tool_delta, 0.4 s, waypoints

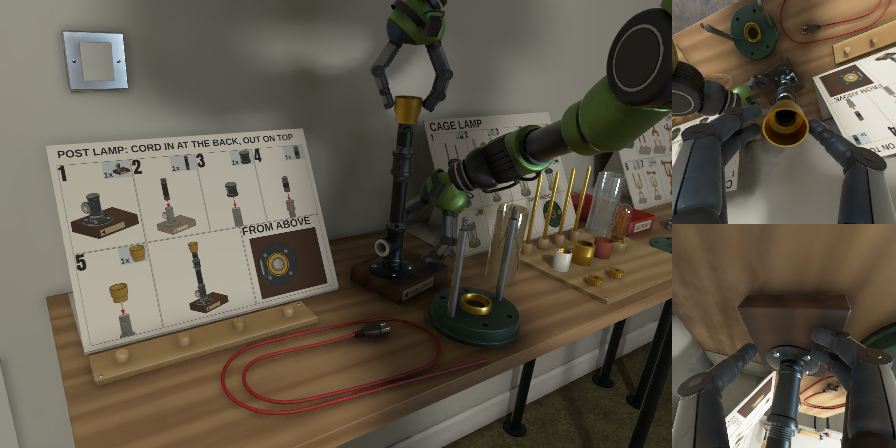R 171 389 899, -41 91 -10, 67 23 -71, 60, tips 0 -39 145, 12 38 147, -12 38 147. L 125 111 852, 1 100 0, -99 1 -11, 49, tips 0 34 145, 12 -32 147, -12 -33 147. Base. Camera 451, 2 36 93, 100 -5 0

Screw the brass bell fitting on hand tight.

R500506508501499499508t500500500i500516501m500500500 L499502499499500481501t500500500m500500500 B500500500
